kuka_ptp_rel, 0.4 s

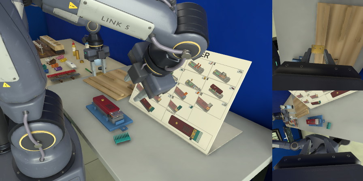R joints 15 -7 -15 111 20 89 -33, 283 -262 241, 0 71 -71, 0 -71 -71, 46. L joints 37 26 47 109 -44 63 -53, 417 242 96, 0 0 -100, 100 8 0, 43. Torso joints 533. Base. Camera 17 -665 469, 50 74 -44, 82 -57 -3

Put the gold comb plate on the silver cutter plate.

L: PTP_REL {A1 -13.49, A2 4.20, A3 1.47, A4 4.02, A5 -2.42, A6 0.64, A7 17.13}
L: GRIP(33.2)
